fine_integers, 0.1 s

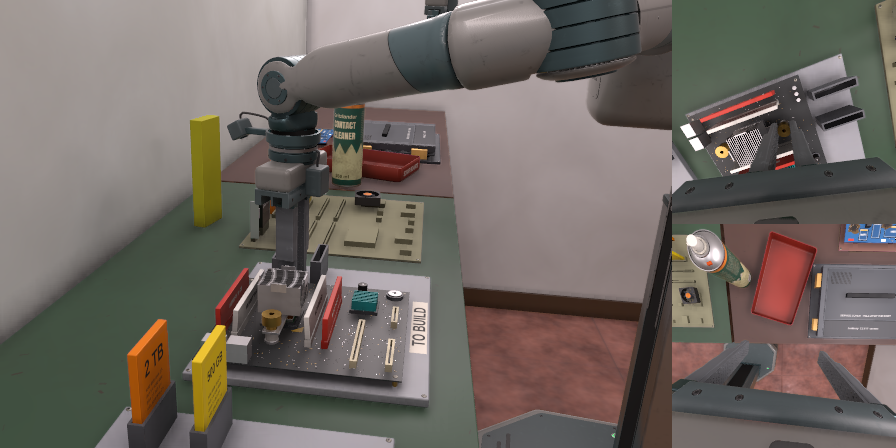R 475 -296 270, 0 0 -100, 0 -100 0, 128. L 533 576 53, -1 0 -100, -8 -100 0, 21. Base. Camera 266 1342 411, 25 -91 -33, -96 -27 3
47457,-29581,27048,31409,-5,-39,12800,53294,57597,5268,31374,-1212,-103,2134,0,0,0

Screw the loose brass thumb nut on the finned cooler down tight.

47448,-29616,27045,31419,-5,-48,12800,53329,57576,5347,31367,-1192,-116,3634,-6,-2,3
